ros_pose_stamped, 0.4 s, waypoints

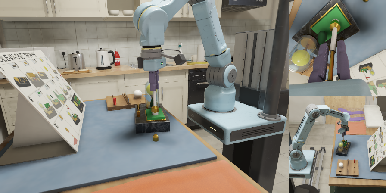R 490 226 152, -2 0 -100, 62 78 -1, 17. Base. Camera 669 757 279, -26 -93 -27, -96 28 -4
pose: {position: {x: 0.4905, y: 0.2257, z: 0.1523}, orientation: {x: -0.330, y: -0.944, z: 0.003, w: 0.010}}
gripper: {position: 0.0167}
base: {forward: 0.0000, left: 0.0000, turn_left: 0.000}

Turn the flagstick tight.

pose: {position: {x: 0.4842, y: 0.2271, z: 0.1526}, orientation: {x: 0.116, y: -0.993, z: 0.000, w: 0.003}}
